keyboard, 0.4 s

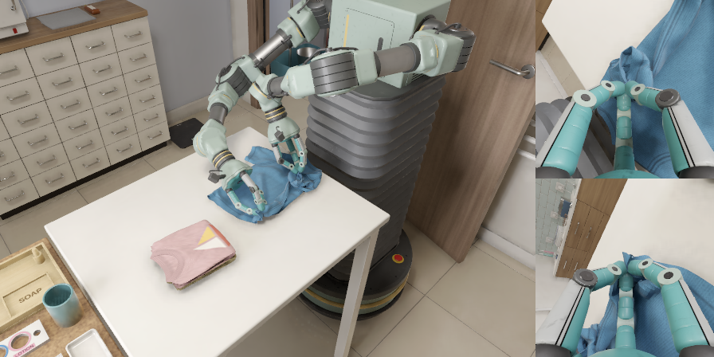R -24 759 780, 60 39 -70, -26 92 29, 2, tips 0 -5 147, 8 8 147, -8 7 147. L 83 744 928, 38 82 -43, -86 13 -50, 0, tips 0 8 147, 6 -4 147, -7 -5 148. Base. Camera 1642, 0 65 76, 100 0 0

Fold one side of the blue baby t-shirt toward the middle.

R> a4 f4 w4 k1 l1 z31 L> a14 f12 w15 z37
